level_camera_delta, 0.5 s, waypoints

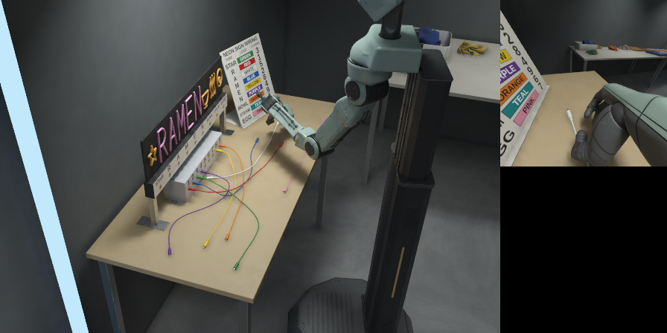R 128 1396 2296, -25 88 41, 85 0 53, 17, tips 22 31 129, 23 81 131, 8 52 90, -14 48 79. Base. Camera 2305, 0 59 81, 100 0 0

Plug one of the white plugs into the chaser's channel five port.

R527525553502509497499t499500500i500500500m500500500r500500500
